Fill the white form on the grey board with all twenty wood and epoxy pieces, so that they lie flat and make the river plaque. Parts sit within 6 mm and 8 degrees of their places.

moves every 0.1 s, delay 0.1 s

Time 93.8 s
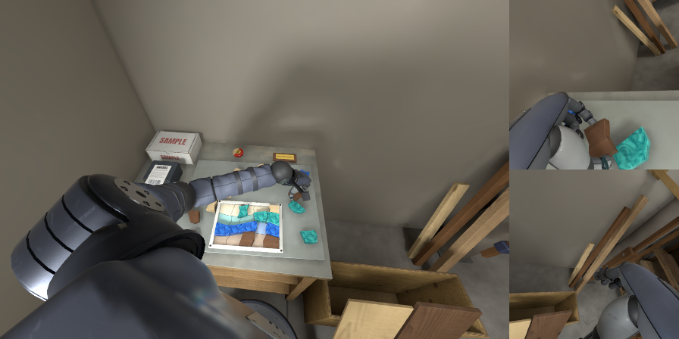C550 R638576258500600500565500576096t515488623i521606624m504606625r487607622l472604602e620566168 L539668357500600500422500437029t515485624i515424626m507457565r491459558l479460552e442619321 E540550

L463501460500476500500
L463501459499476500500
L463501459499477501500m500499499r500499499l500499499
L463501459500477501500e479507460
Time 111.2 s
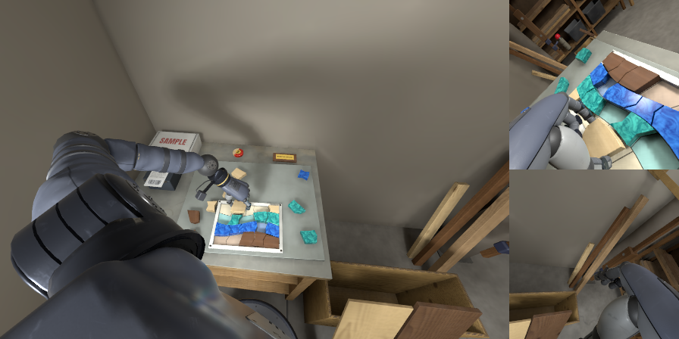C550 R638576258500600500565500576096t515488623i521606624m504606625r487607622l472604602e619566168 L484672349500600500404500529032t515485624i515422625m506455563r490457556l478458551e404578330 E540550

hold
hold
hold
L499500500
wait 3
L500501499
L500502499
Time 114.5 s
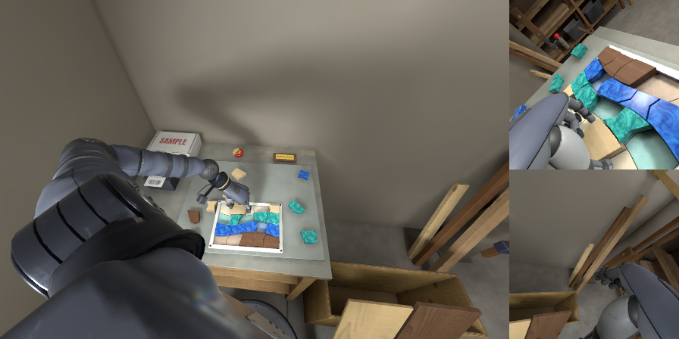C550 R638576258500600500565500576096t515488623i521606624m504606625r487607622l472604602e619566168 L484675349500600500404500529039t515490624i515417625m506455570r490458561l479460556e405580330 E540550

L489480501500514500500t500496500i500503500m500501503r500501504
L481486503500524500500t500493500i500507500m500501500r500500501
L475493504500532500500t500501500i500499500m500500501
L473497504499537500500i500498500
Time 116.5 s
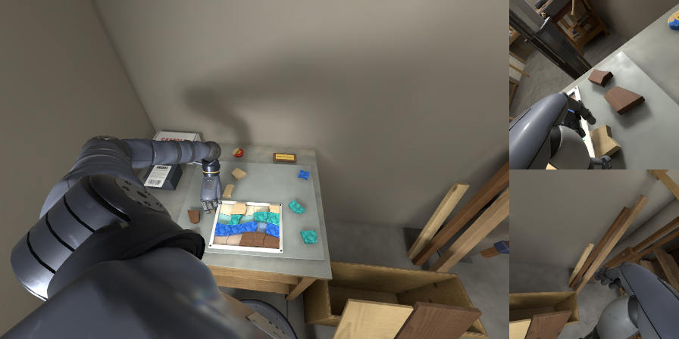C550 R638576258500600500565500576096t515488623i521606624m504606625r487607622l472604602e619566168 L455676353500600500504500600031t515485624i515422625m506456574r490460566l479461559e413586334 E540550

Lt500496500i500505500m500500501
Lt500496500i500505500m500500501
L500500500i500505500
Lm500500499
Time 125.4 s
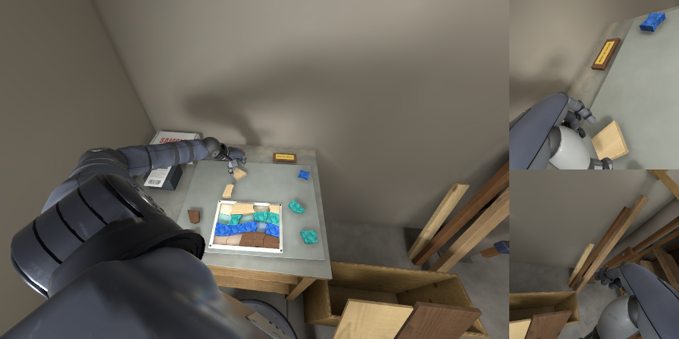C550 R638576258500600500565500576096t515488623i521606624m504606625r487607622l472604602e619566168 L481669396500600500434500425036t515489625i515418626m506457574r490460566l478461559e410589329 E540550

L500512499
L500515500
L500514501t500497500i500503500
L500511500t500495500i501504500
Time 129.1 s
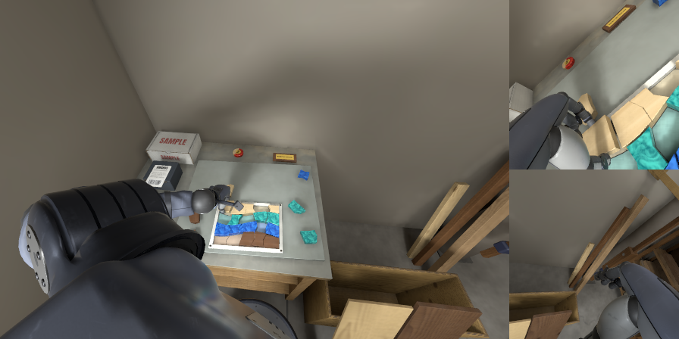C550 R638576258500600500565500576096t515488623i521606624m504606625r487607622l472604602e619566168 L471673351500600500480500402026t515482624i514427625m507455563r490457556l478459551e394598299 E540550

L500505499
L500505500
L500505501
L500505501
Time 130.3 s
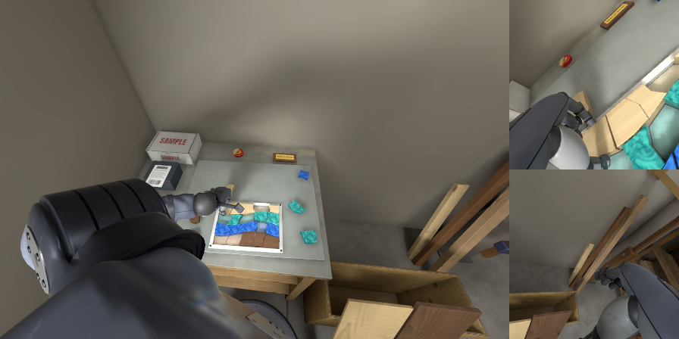C550 R638576258500600500565500576096t515488623i521606624m504606625r487607622l472604602e619566168 L471677351500600500480500402029t515484624i514425625m507455563r490457556l478459551e395599298 E540550

Lt500503500i500496500
Li500497500
Li500497500
Li499497500
L500497500
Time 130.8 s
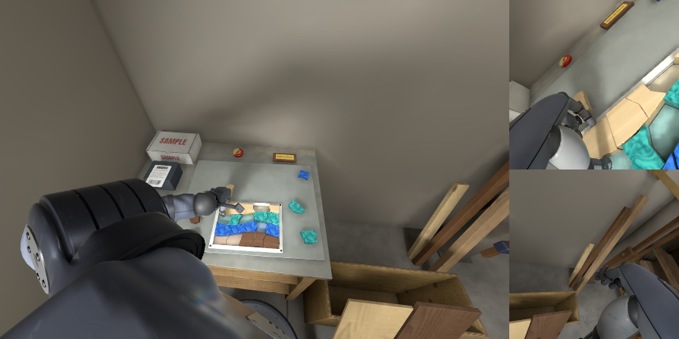C550 R638576258500600500565500576096t515488623i521606624m504606625r487607622l472604602e619566168 L471677351500600500480500402033t515487624i514423625m507455563r490457556l478459551e395599298 E540550

L500490500
L505483500500502500500t501497500i502503500m500501511r500503510l501502508
L512481500500504500500t501490499i503510499m500501510r500503509l501502507
L526484500500508500500t500496500i501503500m500500509r500502508l500501506
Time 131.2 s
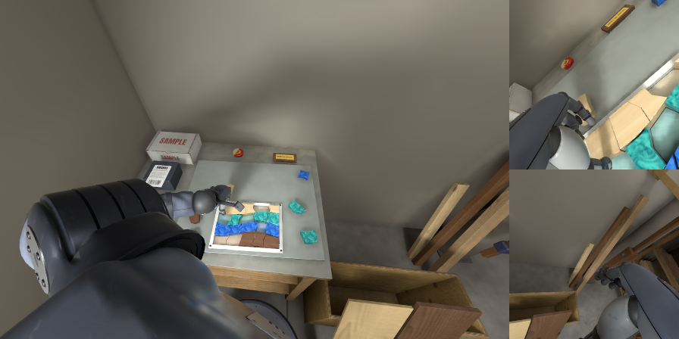C550 R638576258500600500565500576096t515488623i521606624m504606625r487607622l472604602e619566168 L473672351500600500478500402031t515486624i515423625m507457569r490459561l479460556e395597301 E540550

L541490500500512500500t501490499i501509499m500500501r500500501l500500501
L552496501500515500500t500502501i500496501m500500501r500500501l500500501
L557499501500517500500t500503500
L560499501500518500500
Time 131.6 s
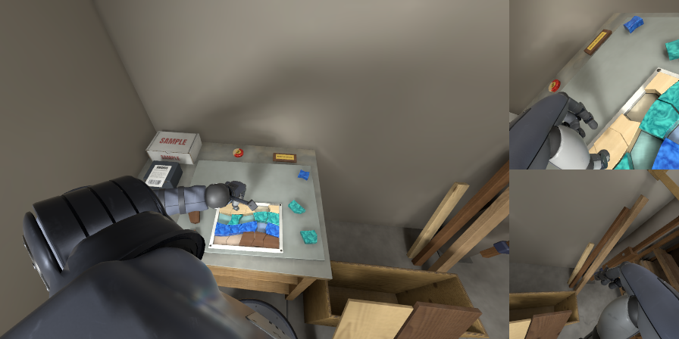C550 R638576258500600500565500576096t515488623i521606624m504606625r487607622l472604602e619566168 L491668351500600500460500408023t515480624i516427625m507457573r490460565l479461559e406606308 E540550

L560500501500518500500
L559500500500518500500
L559500500500518499500e543514521
L558500501500518499500
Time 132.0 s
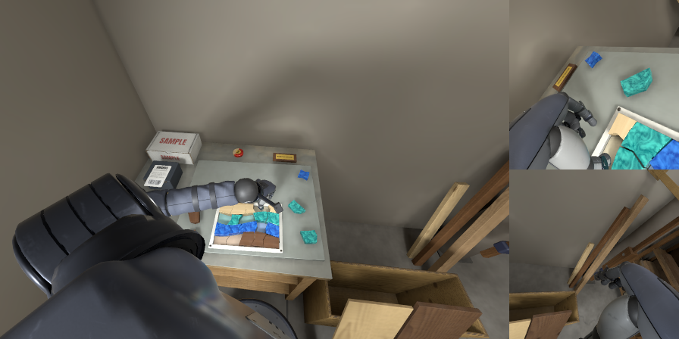C550 R638576258500600500565500576096t515488623i521606624m504606625r487607622l472604602e619566168 L517668351499600500437500422028t515483624i516424626m507457574r490460566l479461559e425615316 E540550

L555501501500517499500
L546502500500513499500
L532503500500509500500
L518503499500506500500
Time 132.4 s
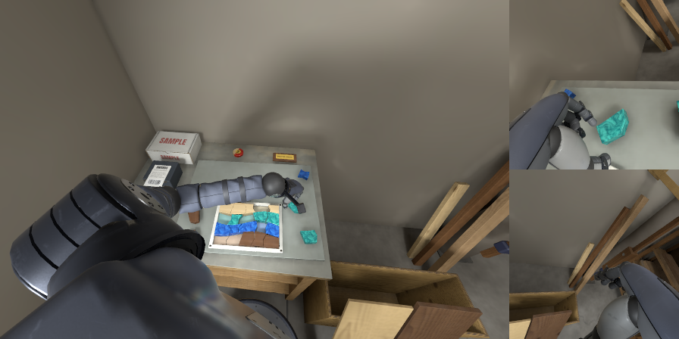C550 R638576257500600500565500576096t515488623i521606624m504606625r487607622l472604602e619566168 L539669351499600500421500438028t515483624i516424626m507457574r490460566l479461559e441618322 E540550

hold
hold
L499500501
hold
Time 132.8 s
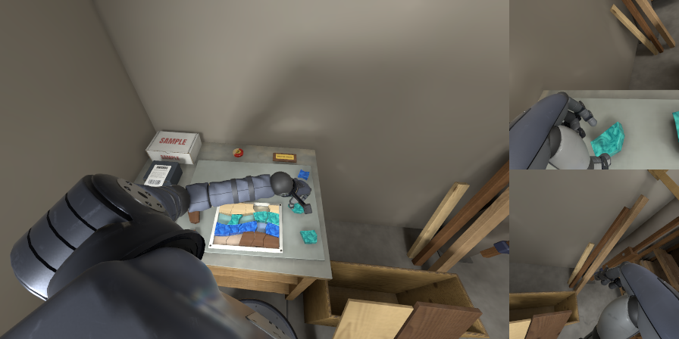C550 R638576258500600500565500576096t515488623i521606624m504606625r487607622l472604602e619566168 L542669351499600500419500441028t515483624i516424626m507457574r490460566l479461559e443618322 E540550

hold
L500506500
L500512499
L500515499
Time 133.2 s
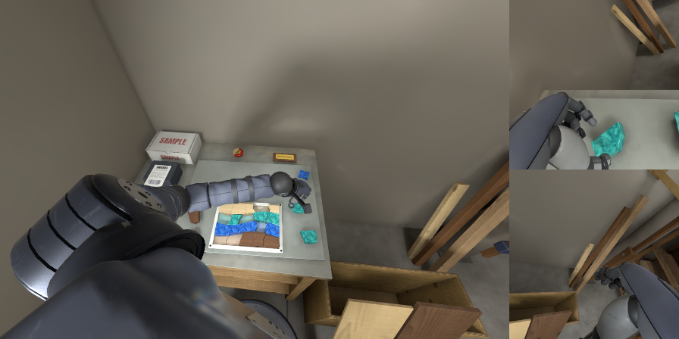C550 R638576258500600500565500576096t515488623i521606624m504606625r487607622l472604602e619566168 L542671351500600500419500441028t515483624i516424626m507457574r490460566l479461559e443618321 E540550

L499514500t500497501i500503500
L499511500t500494500i500506499
L500507500t500497500i500503500
L500503500t500495500i500505500
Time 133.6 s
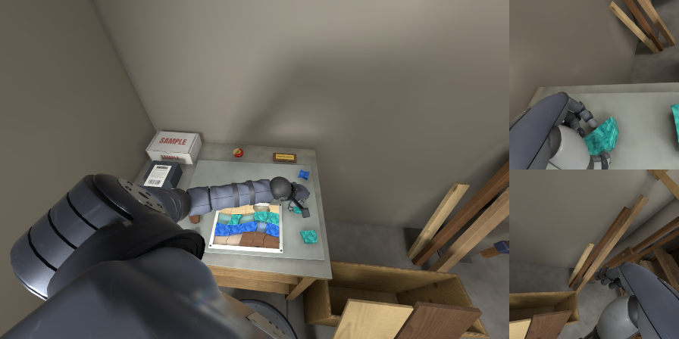C550 R638576258500600500565500576096t515488623i521606624m504606625r487607622l472604602e619566168 L542676351500600500419500441022t515479624i516428625m507457574r490460566l479461559e444619320 E540550

L500501500
Lt500496500i500505500
Lt500496499i500504499
Lt501489497i501512497m500500498r500500498l500500498
Lt501482495i502518495m500500497r500500497
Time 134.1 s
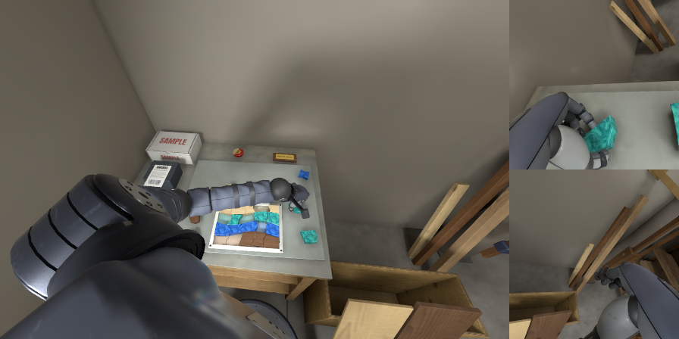C550 R638576258500600500565500576096t515488623i521606624m504606625r487607622l472604602e619566168 L542677351500600500419500441018t515476624i515431625m507457573r490460565l478461559e444619320 E540550

Lt501481495i502519495m500500497r500500497l501500497
L500498500t501480495i502520494m500500497r500500497
L500492500i503520494m500500497r500500497l501499498
L499486500m500500497r500500497l501499498
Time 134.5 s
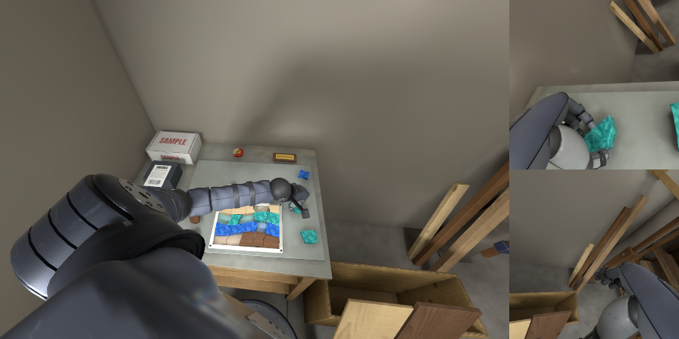C550 R638576258500600500565500576096t515488623i521606624m504606625r487607622l472604602e619566168 L542676351500600500419500441017t515476624i515432625m507456569r490460561l479460556e444619320 E540550

L494483499500506500500m500500497r500500497l500500498
L488483497500513500500m500500497l500500498
L480488495499524500500m500500497r500499497l500500498
L472494493499533500500
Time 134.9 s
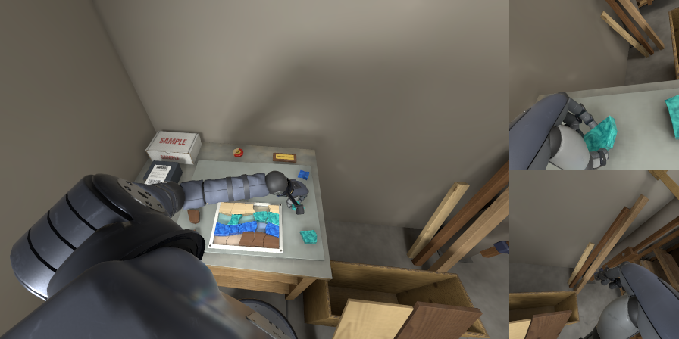C550 R638576258500600500565500576096t515488623i521606624m504606625r487607622l472604602e619566168 L537669350499600500409500459017t515476624i515431625m507456565r490460558l479460553e436613326 E540550

L467498493500537500500m500499498l500499498
L466500492500539500500
L466500492499540500500r499499499e483465519
L467500493499539500500
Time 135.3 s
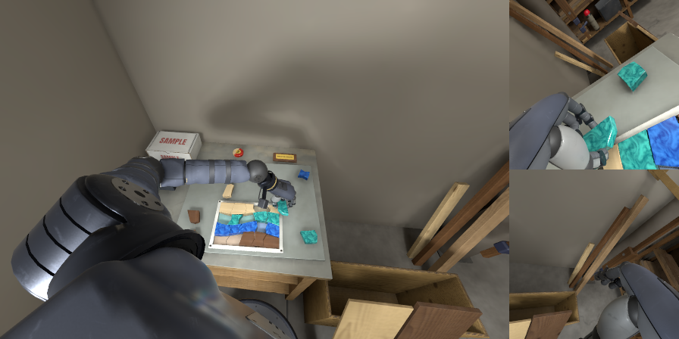C550 R638576257500600500565500576096t515488623i521606624m504606625r487607622l472604602e620566168 L523669346499600501401499514017t515476624i515431625m507455563r490459556l478459551e426597335 E540550

L467500492499539500500
L465500491499541500500m500499499r500498499l500499500
L464500491499543500500
L464500491499543500500
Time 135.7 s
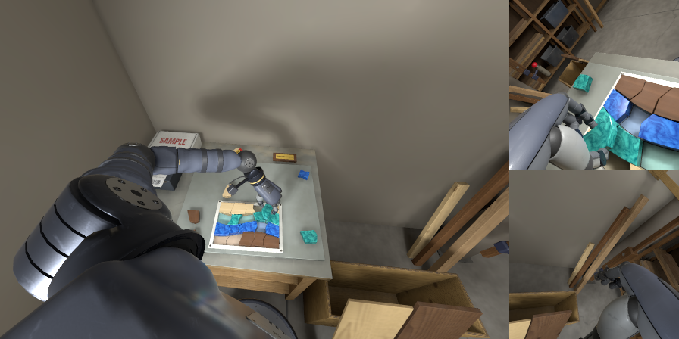C550 R638576258500600500565500576096t515488623i521606624m504606625r487607622l472604602e619566168 L510669343500600501421499562017t515475624i515431625m507455563r490457556l478458551e423593337 E540550

L465502492499541500500
L467504492499539501500
L474505493500531501500
L482506496500522501500
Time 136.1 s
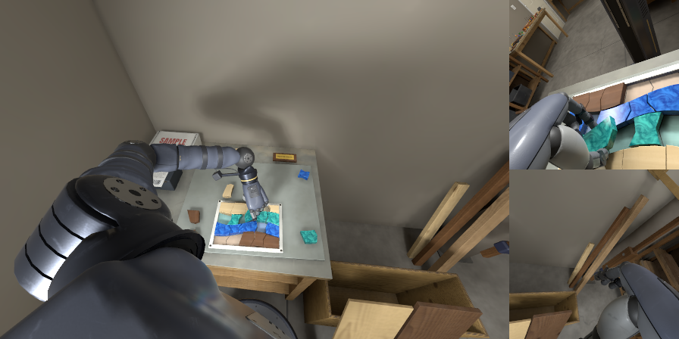C550 R638576258500600500565500576096t515488623i521606624m504606625r487607622l472604602e619566168 L494670340501600500473500596018t515475624i515431625m507454562r490457555l478458551e424591338 E540550

L489505498499512501500
L496503499
L500501499500501500500
hold
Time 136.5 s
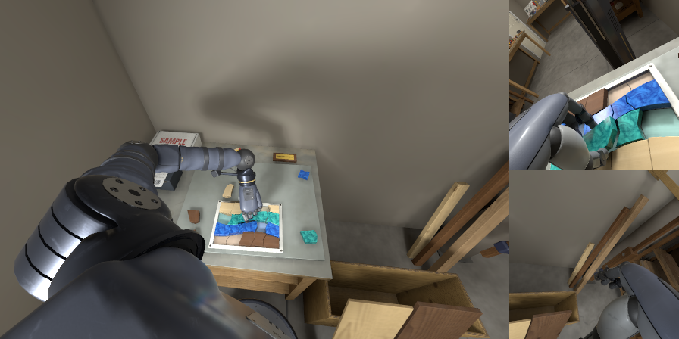C550 R638576258500600500565500576096t515488623i521606624m504606625r487607622l472604602e619566168 L492671339500600500484500599018t515475624i515431625m507454562r490457555l478458551e425592338 E540550

hold
L500501500
L500502501500501500500
L500504500500502500500
L500504500
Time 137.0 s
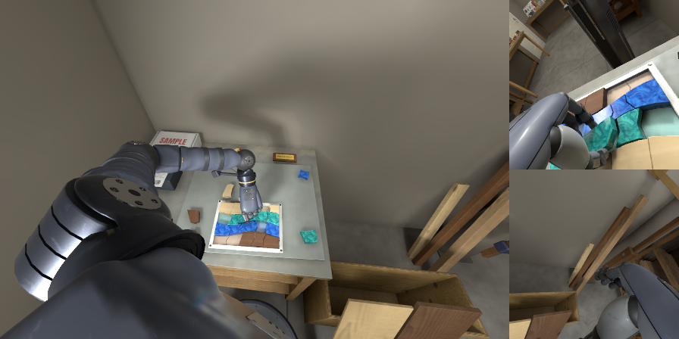C550 R638575258500600500565500576096t515488623i521606624m504606625r487607622l472604602e619566168 L492672339500600500485500599018t515475624i515431625m507454562r490457555l478458551e426593338 E540550

L499504500
L499504500500499500500
L500503500
hold
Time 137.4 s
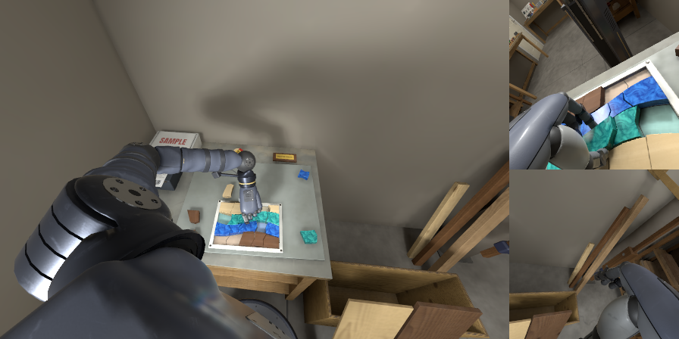C550 R638575258500600500565500576096t515488623i521606624m504606625r487607622l472604602e619566168 L492674339500600500485500599018t515476624i515432625m507454562r490457555l478458551e426593338 E540550

hold
Lt501487497i501513497
Lt500497499i500503499
Lt500501500i500499500
Lt500502500i500498500
